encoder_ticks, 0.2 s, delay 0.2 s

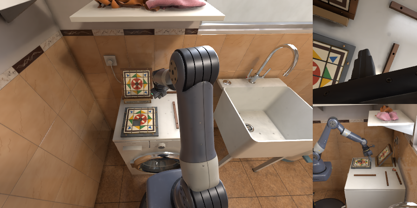R joints -8 41 83 -8 39 -19, 606 58 118, 32 -5 -95, 51 -84 21, 0. Torso joints 538. Base. Camera 19 145 711, 66 -7 -75, -11 -99 0
1956,2510,2987,1955,2494,1830,0,538,0,0,2048

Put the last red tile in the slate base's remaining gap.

2017,2658,2760,2050,2485,1573,0,538,0,0,2048
